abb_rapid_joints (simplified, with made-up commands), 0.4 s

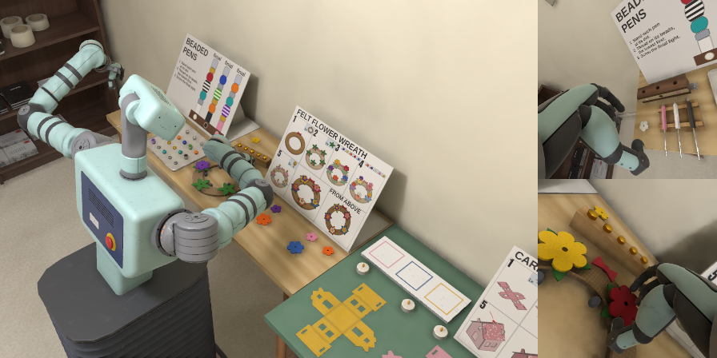R joints 87 2 -73 70 63 -103 122, 529 157 18, 4 0 -100, 100 -5 4, 29, tips 13 11 91, 13 68 92, 5 37 59. L joints -34 77 67 101 101 -95 56, 342 650 225, 0 0 -100, -80 -60 0, 31, tips 13 -10 91, 13 -69 92, 5 -36 63. Torso joints 173. Base. Camera -312 -992 1253, 48 57 -66, 77 -64 0
T_ROB_R: MoveAbsJ [87.0,1.9,-73.1,69.8,63.1,-103.1,122.0], v10, fine, tool0;
T_ROB_R: g_MoveTo 29.1;
T_ROB_R: Set_thumb [12.8,10.6,90.6];
T_ROB_R: Set_index [13.1,67.9,91.6];
T_ROB_R: Set_middle [5.1,36.7,59.3];
T_ROB_L: MoveAbsJ [-34.4,77.0,67.2,101.0,101.2,-95.2,55.9], v10, fine, tool0;
T_ROB_L: g_MoveTo 30.6;
T_ROB_L: Set_thumb [13.0,-9.6,91.0];
T_ROB_L: Set_index [13.0,-69.3,91.7];
T_ROB_L: Set_middle [5.3,-36.2,62.5];
Set_torso [173.5];
Set_base [0.0,0.0,0.0];

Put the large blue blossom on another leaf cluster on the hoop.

T_ROB_R: MoveAbsJ [87.5,2.3,-72.2,70.8,64.2,-104.7,122.3], v20, fine, tool0;
T_ROB_R: g_MoveTo 32.1;
T_ROB_R: Set_thumb [12.8,8.0,91.7];
T_ROB_R: Set_index [13.1,70.8,92.6];
T_ROB_R: Set_middle [5.1,36.7,61.3];
T_ROB_L: g_MoveTo 30.7;
T_ROB_L: Set_thumb [12.6,-10.2,91.0];
T_ROB_L: Set_index [13.1,-68.8,91.7];
T_ROB_L: Set_middle [5.4,-36.2,62.2];
Set_base [0.0,-0.2,0.0];
